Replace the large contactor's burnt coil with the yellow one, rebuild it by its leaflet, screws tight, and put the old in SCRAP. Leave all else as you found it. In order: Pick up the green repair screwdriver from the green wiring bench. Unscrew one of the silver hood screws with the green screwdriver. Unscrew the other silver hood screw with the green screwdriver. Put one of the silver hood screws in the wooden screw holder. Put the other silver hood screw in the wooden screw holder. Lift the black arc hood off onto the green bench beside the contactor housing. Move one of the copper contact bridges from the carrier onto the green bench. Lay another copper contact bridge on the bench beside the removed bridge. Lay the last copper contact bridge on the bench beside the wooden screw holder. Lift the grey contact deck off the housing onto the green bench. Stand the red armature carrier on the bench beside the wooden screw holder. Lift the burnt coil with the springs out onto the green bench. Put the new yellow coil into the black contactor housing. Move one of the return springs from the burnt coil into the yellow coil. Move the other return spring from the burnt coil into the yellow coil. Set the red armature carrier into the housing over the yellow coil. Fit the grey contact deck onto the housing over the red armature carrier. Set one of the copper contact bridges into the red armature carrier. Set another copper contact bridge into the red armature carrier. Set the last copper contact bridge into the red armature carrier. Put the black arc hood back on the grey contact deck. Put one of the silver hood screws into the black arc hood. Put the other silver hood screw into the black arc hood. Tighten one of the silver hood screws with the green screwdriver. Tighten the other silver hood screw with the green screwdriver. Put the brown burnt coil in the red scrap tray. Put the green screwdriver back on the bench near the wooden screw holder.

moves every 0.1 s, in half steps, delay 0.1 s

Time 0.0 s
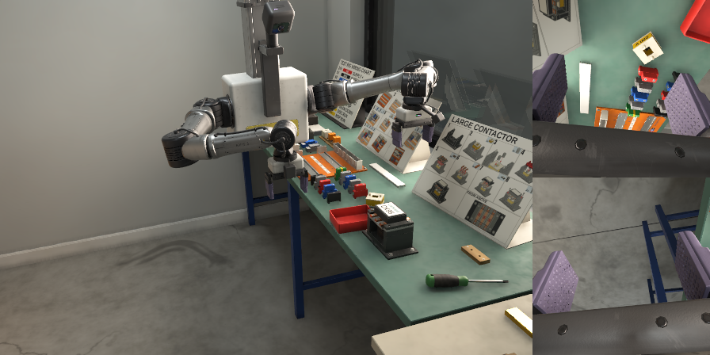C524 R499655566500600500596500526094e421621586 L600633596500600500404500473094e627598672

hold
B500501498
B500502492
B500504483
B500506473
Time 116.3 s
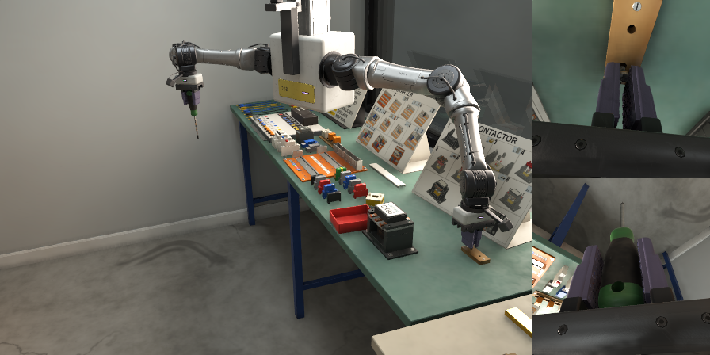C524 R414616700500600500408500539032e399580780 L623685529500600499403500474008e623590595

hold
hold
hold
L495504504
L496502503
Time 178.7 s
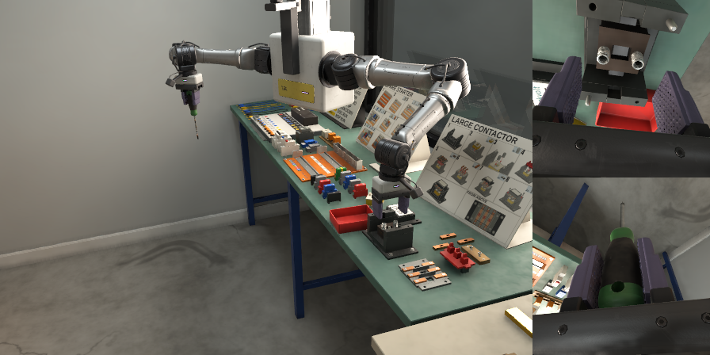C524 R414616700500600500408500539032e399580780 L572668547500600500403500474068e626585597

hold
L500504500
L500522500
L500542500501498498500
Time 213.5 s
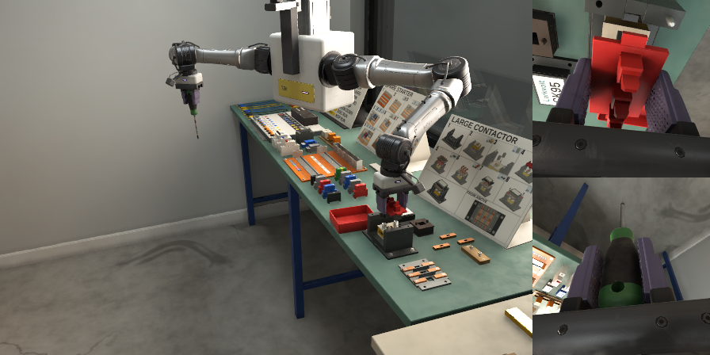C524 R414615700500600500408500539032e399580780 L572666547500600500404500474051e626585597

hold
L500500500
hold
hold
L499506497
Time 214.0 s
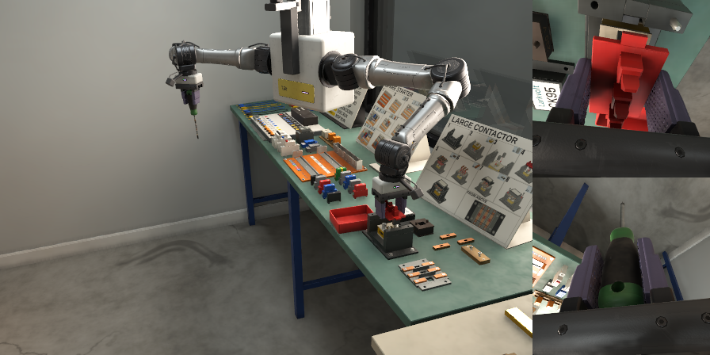C524 R414615700500600500408500539032e399580780 L572668547500600501404500474051e626585597

L499512497
L500516500
L500518500
L500518500
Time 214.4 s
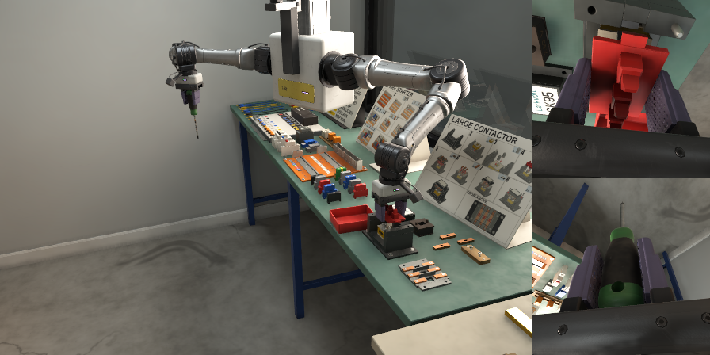C524 R414615700500600500408500539032e399580780 L572672547500600501404500474051e625586596

L500518500
L500518500
L500516500
hold
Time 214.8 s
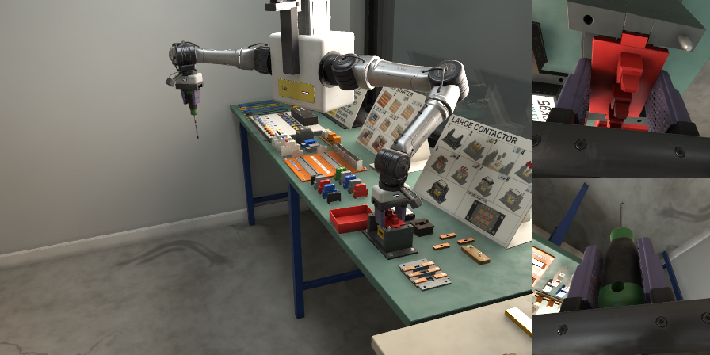C524 R414615700500600500408500539032e399580780 L572675547500600501404500474051e623587595

hold
L500500500
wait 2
L500500500498500499510
hold
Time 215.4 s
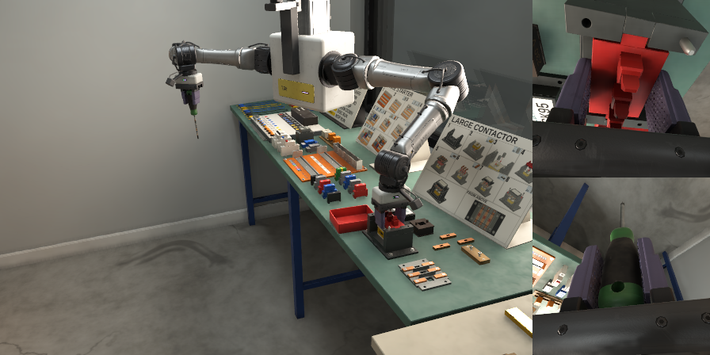C524 R414615700500600500408500539032e399580780 L572675547500600500404500474051e623587595

hold
hold
hold
hold
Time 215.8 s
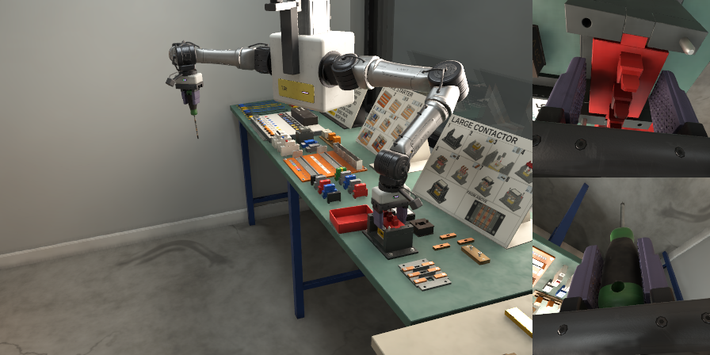C524 R414615700500600500408500539032e399580780 L572675547500600500404500474061e623587595

L500498500
L500480500
L501460498
L502444492e517496515
L505442482
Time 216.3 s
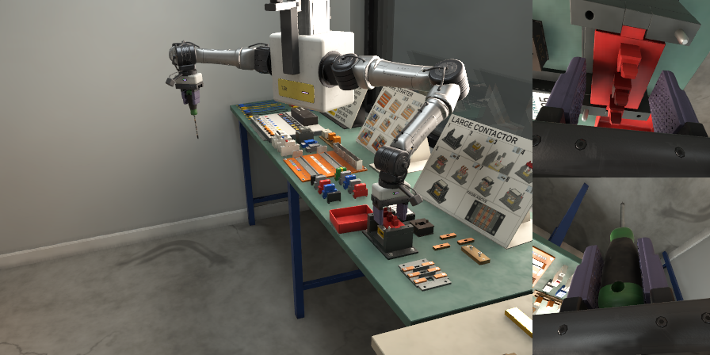C524 R414615700500600500408500539032e399580780 L572670547500600500404500474061e626586597

L514466455
L525496425
L526518410
L526526410
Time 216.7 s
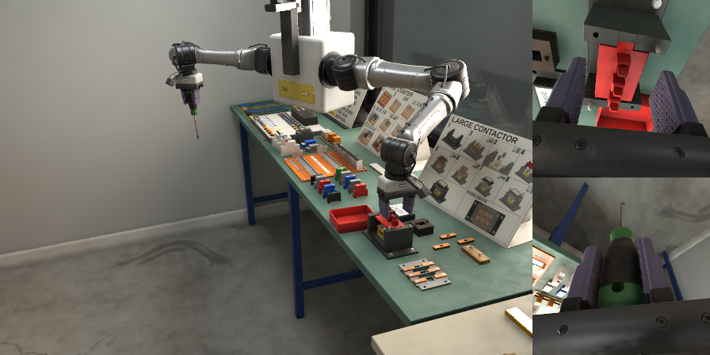C524 R414615700500600500408500539032e399581780 L575664535500600500404500474061e622588593

L527534413
L528540415e438530454
L526544423e434530457
L521544434e433534461
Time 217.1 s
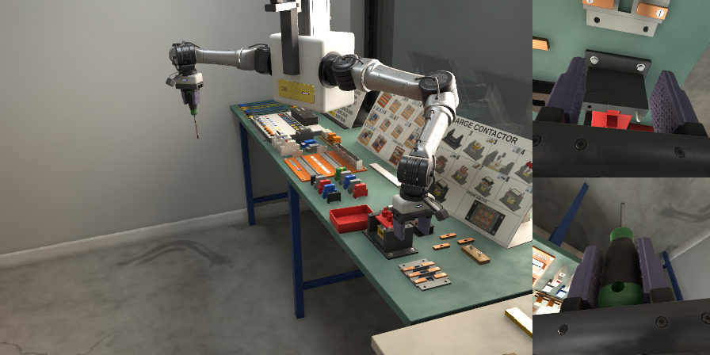C524 R414615700500600500408500539032e399580780 L581672517500600500404500474061e609594585

L515542454
L509534473
L504520488
hold
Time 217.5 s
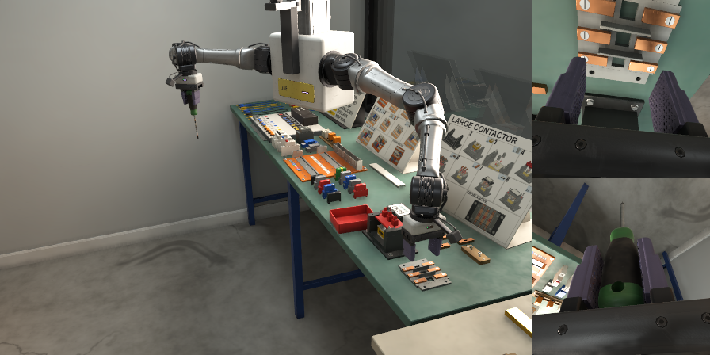C524 R414615700500600500408500539032e399580780 L583679508500600500404500474061e600600581

hold
hold
L506518489
L507534481
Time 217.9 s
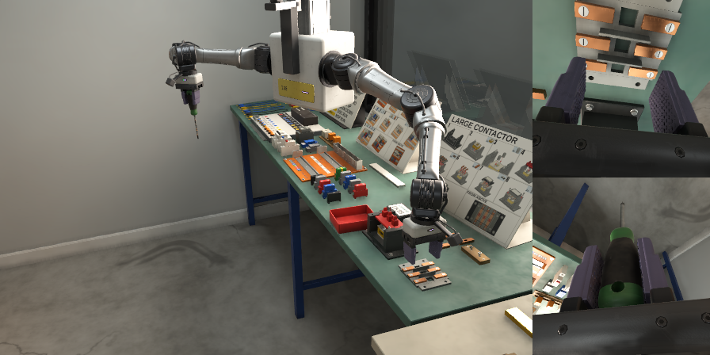C524 R414615700500600500408500539032e399580780 L584681507500600500404500474061e599601580

L504540484
L501536494
L503522499
hold
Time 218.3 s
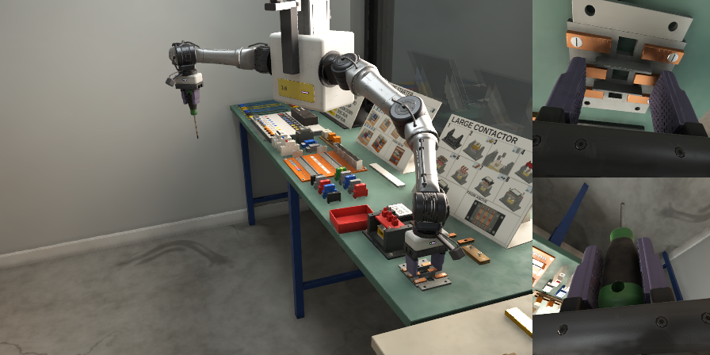C524 R414615700500600500408500539032e399580780 L585688505500600500404500474061e592607579

L501500498
L498500499500500500460
L497500501502500501460
L500500500500500500460
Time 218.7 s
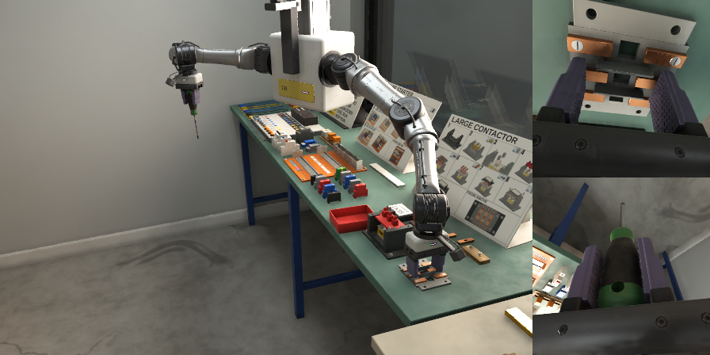C524 R414615700500600500408500539032e399580780 L585688505500600500404500474061e592608579

hold
L500500500500500500460
L500500500500500500460
L500500500500500500490
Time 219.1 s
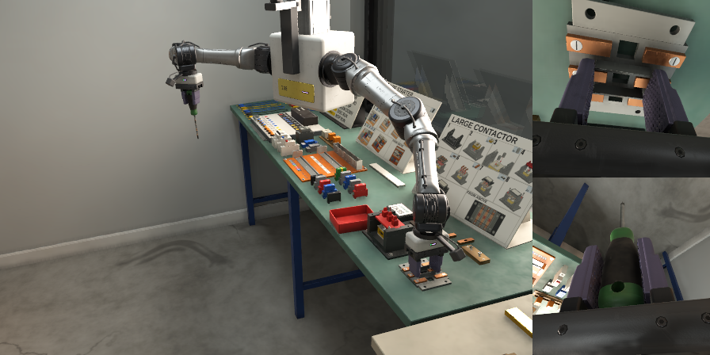C524 R414615700500600500408500539032e399580780 L585688505500600500404500474048e592607579

L500500500500500500490
L500500500500500500490
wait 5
L499480502
L497456505
L496432516
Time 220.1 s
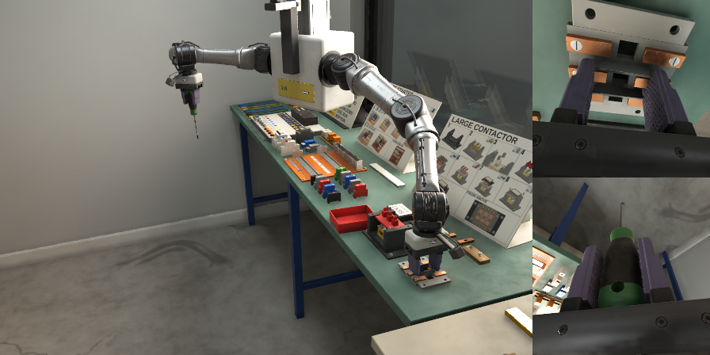C524 R414615700500600500408500539032e399580780 L584684506500600500404500474048e595604579

L492420529502500501500
L486420549
L479428563
L475440575
